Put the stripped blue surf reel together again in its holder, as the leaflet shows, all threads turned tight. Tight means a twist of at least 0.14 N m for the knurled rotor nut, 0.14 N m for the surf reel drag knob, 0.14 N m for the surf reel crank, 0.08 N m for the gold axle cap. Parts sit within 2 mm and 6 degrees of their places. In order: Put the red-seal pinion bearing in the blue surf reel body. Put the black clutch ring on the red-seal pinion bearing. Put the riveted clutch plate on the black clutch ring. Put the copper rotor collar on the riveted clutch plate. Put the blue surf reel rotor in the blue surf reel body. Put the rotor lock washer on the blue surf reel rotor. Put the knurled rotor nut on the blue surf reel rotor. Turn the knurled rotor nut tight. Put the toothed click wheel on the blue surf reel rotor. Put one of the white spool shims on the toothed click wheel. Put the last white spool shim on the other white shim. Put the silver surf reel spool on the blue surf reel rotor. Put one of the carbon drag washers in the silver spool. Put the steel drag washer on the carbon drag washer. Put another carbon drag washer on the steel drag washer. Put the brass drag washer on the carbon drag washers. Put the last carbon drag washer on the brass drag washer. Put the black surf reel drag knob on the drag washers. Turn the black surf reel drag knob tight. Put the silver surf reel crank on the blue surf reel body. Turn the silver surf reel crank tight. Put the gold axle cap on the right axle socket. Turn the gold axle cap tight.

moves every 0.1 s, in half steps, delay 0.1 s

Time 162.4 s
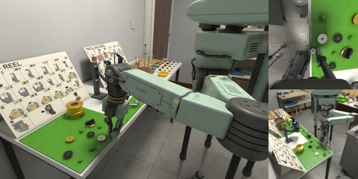C524 R479601375487599506411486544016e555547312

R500500500
R500498500
R498486501
R496470502
R496444506500498500500
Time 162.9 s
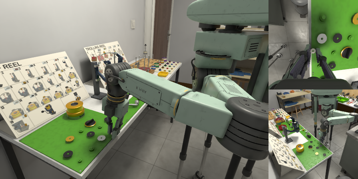C524 R479600375488599506411486544016e554546312

R499422516502494499500
R500412538500484496500
R497412561499474494500
R497414574499466494500
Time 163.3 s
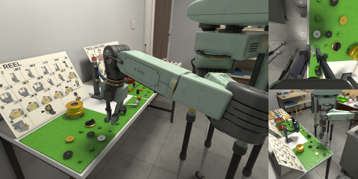C524 R478584379488599506409487538016e550537315

R498412580499464494500
R498410582499464494500
R498410582501464493500e442440555
R498410582501464493500e435454561
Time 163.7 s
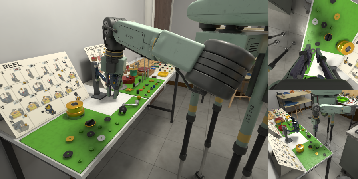C524 R478565396492600502401492514016e538520325

R497412579499466494500e435464563
R496412581499466494500e438462571
R497418583499466494500e440466576
R497426594500470496500e442466584
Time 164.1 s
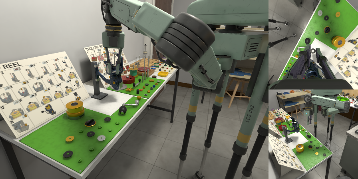C524 R478545414496600500401496488016e524510339

R496440601500476496500e440476589
R497464598501484497500e443490586
R496484592500490500500e458492577
R496494568500496500500
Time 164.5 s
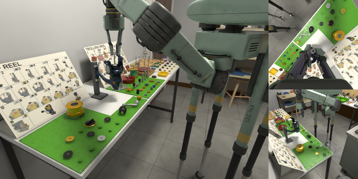C524 R477532435500600500405500470016e512505358

R499498536
R499502516
R499504507
R500502504
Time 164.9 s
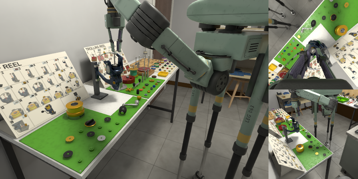C524 R477531445500600499405500468016e508503367

hold
hold
hold
hold
R494502511
